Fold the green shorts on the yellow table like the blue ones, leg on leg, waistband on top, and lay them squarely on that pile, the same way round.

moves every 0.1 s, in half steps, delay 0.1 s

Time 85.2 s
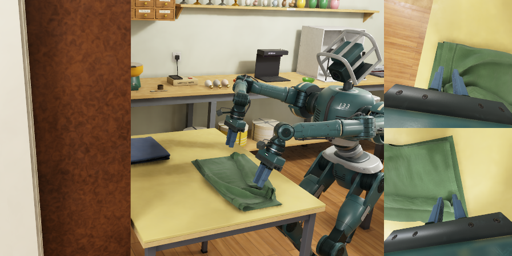C519 R549669693484599493460500592022e570613771 L567668597462591484460499592021e663614616

R486528497510500478495 L491526493499500498494
R494530501509500481500 L494528496
R501530502507500482500 L497528497501500497500
R503530501507500482500 L498528501
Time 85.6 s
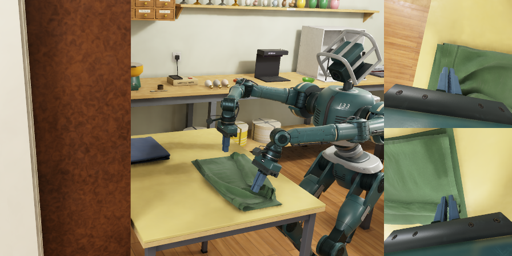C519 R545676692500600500460500592006e569617764 L565674596463591484460500592004e659619618

R503530501507500482494 L499528503501500497495
R504528500508500483500 L502526499
R504526500507500486500 L502522499501500497500
R503520501505500491500 L502516499
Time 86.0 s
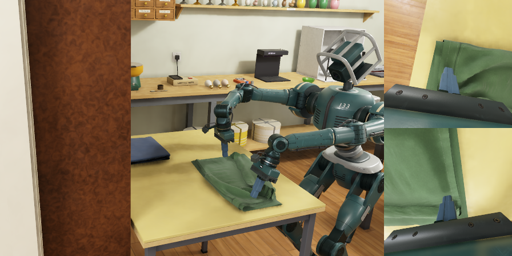C519 R546682693514599506460500592000e569621758 L565680596465592484460500592000e657622620

R501512502502500495500 L500512500
R503504501501500497500 L501506502
R505502502 L505502502
R509502505 L510500502501500497500
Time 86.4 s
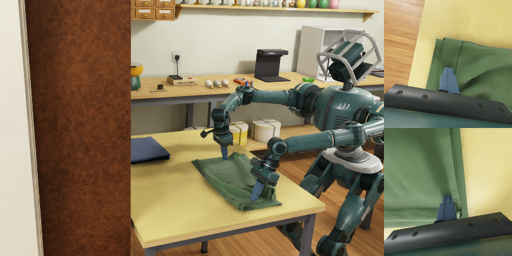C519 R547685693519598508460500592000e569623756 L565683596466593485460500592000e657623620

R512500508 L512500502
R517500510 L515500504501500497500
R521500513499500503500 L520500506503500497500
R523500514 L523500507502500495500
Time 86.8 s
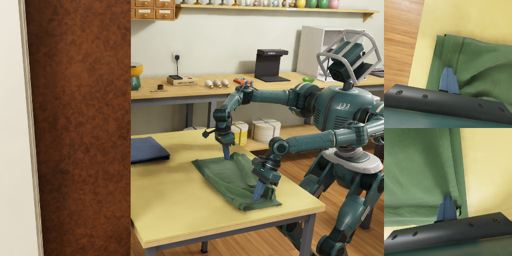C519 R549685694519598508460500592000e569623759 L567683596467593485460500592000e659622618

R526498515 L525500507
R526500515 L525500507502500495500
R526500515499500503500 L525500507
R526500515 L524500509503500497500
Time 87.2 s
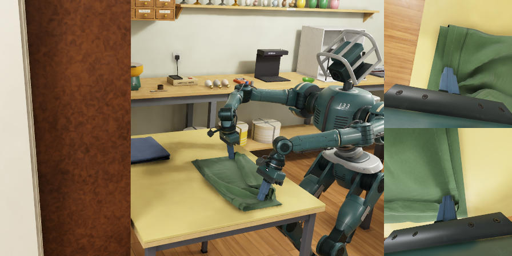C519 R555685697517598508460500592000e568623764 L572683598470594486460500592000e663621615

R526500515 L526500509503500497500
R528500514500500500500 L526500509502500495500
R526500515 L525502507502500495500e514486492
R526500515499500503500e502488519 L525502507502500495500
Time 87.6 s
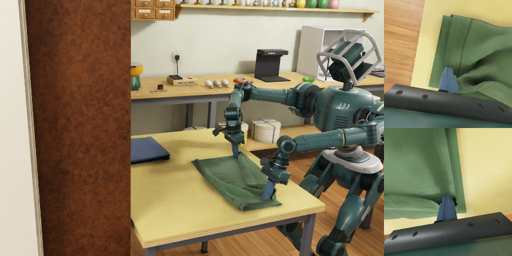C519 R560685700516598507460500592000e568622770 L577683600473595488460500592000e667619612

R527500517e502492519 L525500507502500495500
R529500516e502498519 L526500509502500495500
R526502515500500500500e502502519 L526502509502500495500
R526500515498500501500e502500521 L525500507503500497500
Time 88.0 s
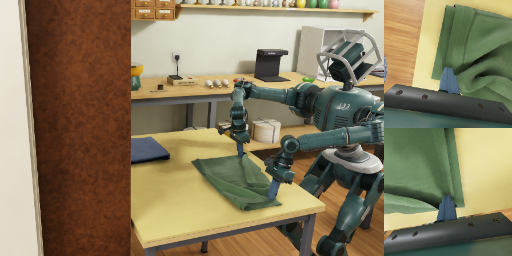C519 R566685704514599507460500592000e569621774 L583683601476596489460500592000e670616610

R526500515e503496523 L525500507503500497500
R525500513499500503500e503496516 L523500507502500495500
R523500512 L521500508
R518500512 L518500505501500497500
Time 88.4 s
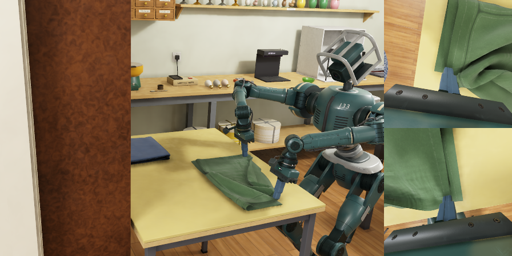C519 R571685706513599506460500592000e569621778 L588683603479597491460500592000e673615608

R515500509 L514500503501500497500
R511500504 L508500503
R506498504 L505500502
R503492503499500503500 L505494502
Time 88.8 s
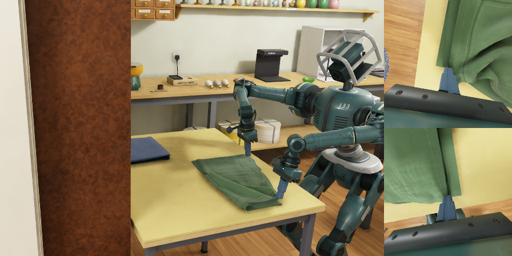C519 R575685708513599506460500592000e570621780 L591683604481598491460500592000e675614607

R502486499498500505500 L504486500
R503474497496500511500 L503474501501500502500
R502464495495500513500 L503466503499500503500
R502456495493500514500 L506458504499498503500
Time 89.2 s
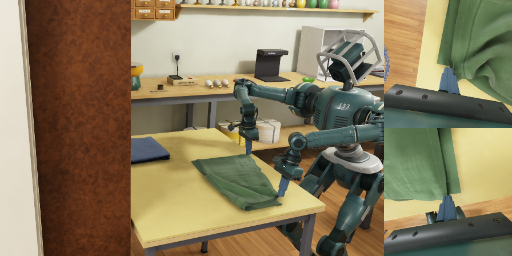C519 R575682708509600504460500592000e570619781 L592680604480598491460500592000e677613606

R503454497494500516500 L506456504497500503500
R503454497494500516500 L505458502498500505500
R500458496493500514500 L505462502
R501468497496500511500 L504470500
